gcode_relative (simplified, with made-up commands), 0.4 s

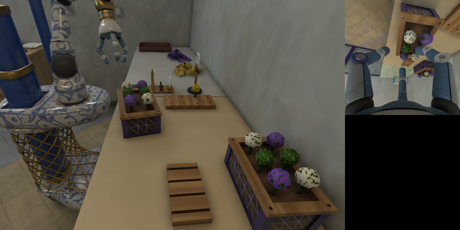R 321 -116 1052, 15 -38 -91, 97 -13 21, 63, tips 0 -40 146, 34 20 146, -34 20 146. Base. Camera 473 -893 1269, 10 84 -54, 99 -10 4

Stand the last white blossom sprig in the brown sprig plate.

G91 G1 X-7.3 Y0.4 Z15.5 A0.0 B0.2 C-0.2 S63.5
